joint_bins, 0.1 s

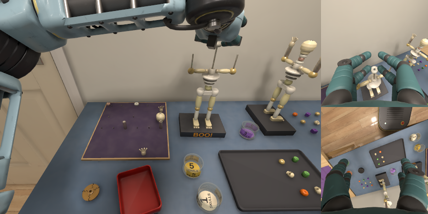R joints 162 46 -125 85 -45 116 125, 381 -281 298, 0 0 -100, 0 100 0, 112, tips 19 -66 131, 19 66 131, -19 66 131, -19 -66 131. L joints 132 26 -95 99 -113 74 -15, 569 31 314, 91 -8 -41, -9 -100 0, 14, tips 19 15 131, 19 -15 131, -19 -15 131, -19 15 131. Torso joints 449. Base. Head 20 37. Camera 134 29 403, 75 27 -61, 34 -94 0

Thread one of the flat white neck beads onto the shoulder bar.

128 128 128 128 128 128 128 255 128 128 128 128 128 128 128 128 128 128 128 128 127 129 127 131 126 128 130 32 128 128 128 128 128 128 128 128 128 128 128 128 128 128 128 128 128 128
